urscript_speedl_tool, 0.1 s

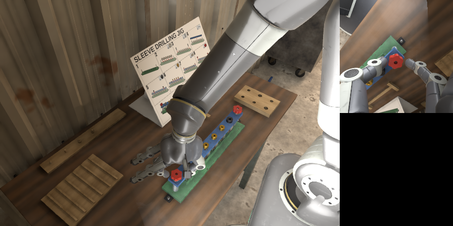R 31 701 432, -7 100 0, -100 -7 -6, 40, tips 0 -33 176, 30 124 157, 0 30 178, -30 125 157. Base. Camera 816, 1 72 70, 100 -2 0

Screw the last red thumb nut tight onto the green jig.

speedl(in_tool([0.000, 0.000, 0.000, 0.03, 0.14, -1.77]), a=5)
rq_move(189)
set_thumb([0.000, 0.000, 0.000])
set_index([0.000, 0.000, 0.000])
set_middle([0.000, 0.000, 0.000])
set_ring([0.000, 0.000, 0.000])
set_base([0.000, 0.000, 0.00])
